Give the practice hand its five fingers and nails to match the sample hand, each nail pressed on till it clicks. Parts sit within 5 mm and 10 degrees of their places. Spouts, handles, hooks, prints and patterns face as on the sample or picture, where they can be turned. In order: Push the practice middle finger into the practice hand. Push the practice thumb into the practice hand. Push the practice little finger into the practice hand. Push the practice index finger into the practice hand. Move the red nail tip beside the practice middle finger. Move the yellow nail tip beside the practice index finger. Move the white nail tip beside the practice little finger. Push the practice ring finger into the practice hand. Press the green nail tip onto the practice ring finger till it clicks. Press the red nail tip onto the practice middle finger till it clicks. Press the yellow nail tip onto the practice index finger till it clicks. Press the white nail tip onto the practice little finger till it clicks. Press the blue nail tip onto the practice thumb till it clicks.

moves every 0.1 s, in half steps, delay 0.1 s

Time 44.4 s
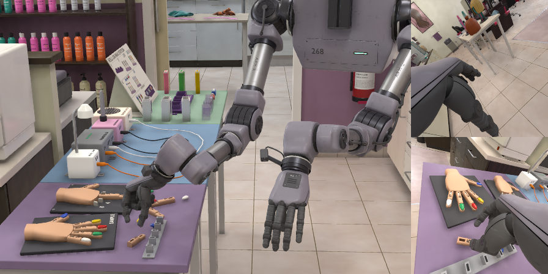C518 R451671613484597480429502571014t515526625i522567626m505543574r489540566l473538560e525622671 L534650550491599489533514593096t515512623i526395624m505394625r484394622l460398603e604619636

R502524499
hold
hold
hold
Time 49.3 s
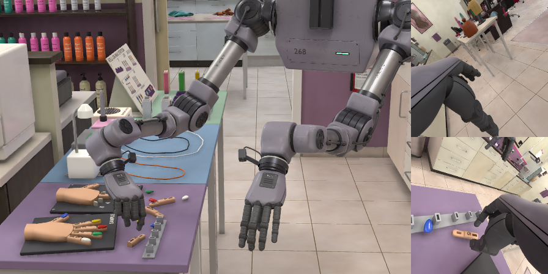C518 R449673614500599490565492424014t515526625i522567626m505543574r489540566l473538560e486619692 L521650551491599489533514594096t515512623i526395624m505394625r484394622l460398603e592619637

hold
hold
hold
hold
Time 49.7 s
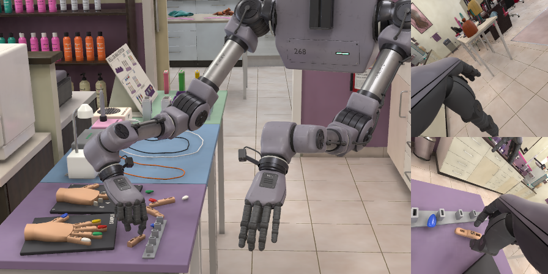C518 R449674614500599490567492426014t515526625i522567626m505543574r489540566l473538560e485619692 L522650551491599489533514594096t515512623i526395624m505394625r484394622l460398603e592619637

hold
R506512498
R509524495
R507528496
R503524497
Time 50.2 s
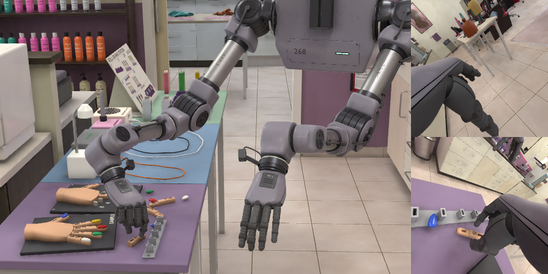C518 R450678613500599490567492426014t515526625i522567626m505543574r489540566l473538560e487619690 L522650551491599489533514594096t515512623i526395624m505394625r484394622l460398603e592619637

R500514500501500502500
hold
hold
Rt501502500i500497500
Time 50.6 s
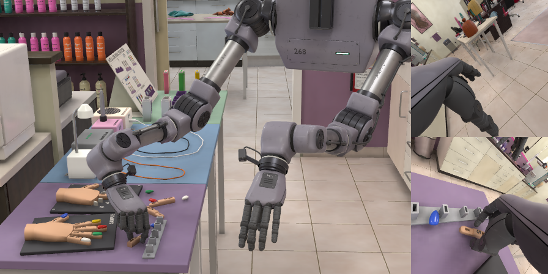C518 R450680613500599490567493426014t515526625i522567626m505543574r489540566l473538560e487619689 L522650551491599489533514594096t515512623i526395624m505394625r484394622l460398603e592619637

Rt500505500i499494500
Ri499494500
Rt500506500i499494500
Rt500506500i499493500
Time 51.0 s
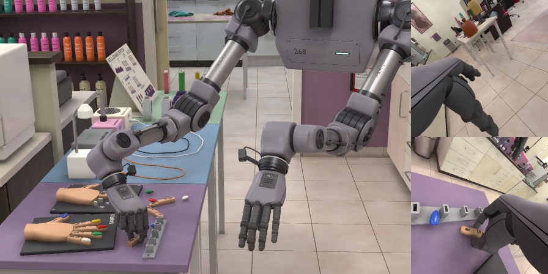C518 R450680613500600490567493426006t515531625i522560626m505543574r489540566l473538560e487619690 L522650551491599489533514594096t515512623i526395624m505394625r484394622l460398603e592619637

Rt500506500i499493500
Rt501503499i500496499
Rt501508497i499492496m500500499r500500499l500500499
Rt502513495i499487494m500500497r500500497l500500497
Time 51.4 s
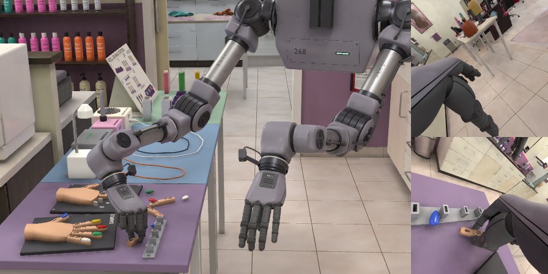C518 R450680613500600490567493426003t514532625i521558626m505543574r489540566l473538559e487619690 L522650551491599489533514594096t515512623i526395624m505394625r484394622l460398603e592619637

Rt502514495i499487494
R500498500m500500497r500500497l500500497
R499484498t503513496m500500497r500500497l500500498
R500468500m500500497l500500498
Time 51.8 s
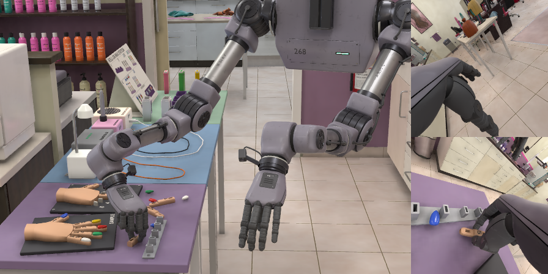C518 R450679613500599490567493426002t513533624i521557625m505543570r489540562l473538556e487619690 L522650551491599489533514594096t515512623i526395624m505394625r484394622l460398603e592619637

R500454500m500500497r500500497l500500498
R500450500
R500454500m500500497r500501497l500501498
R500464500
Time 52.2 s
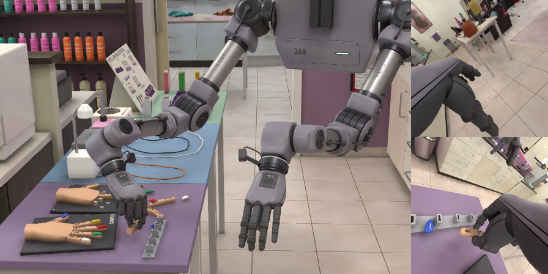C518 R450669613499599490567493426002t513533624i521557625m505544567r489540558l473538553e486619693 L522650551491599489533514594096t515512623i526395624m505394625r484394622l460398603e592619637

R500478500m500500497r500501498l500501498
hold
hold
Ri499487495m500501499r500502499l500501499
B500501499
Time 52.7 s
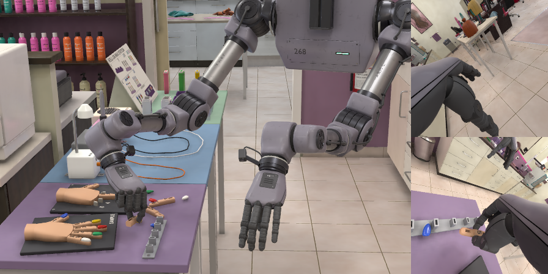C518 R450666613500599490567493426002t513533624i521557625m505544563r488542556l472539551e485619693 L522650551491599489533514594096t515512623i526395624m505394625r484394622l460398603e592619637

B498505489
B494513472
B491520456
B490524450
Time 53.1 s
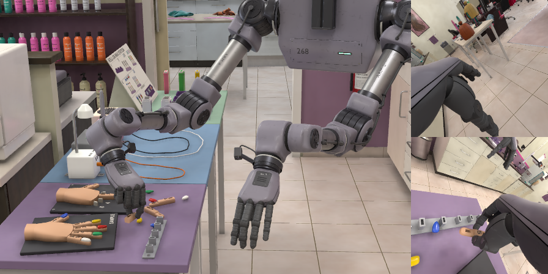C518 R449666624499599490562493422002t513533624i521557625m505544563r488543556l472540551e490619701 L515650556490599490540514591096t515512623i526395624m505394625r484394622l460398603e592619637

B491522454
B493516467
hold
hold
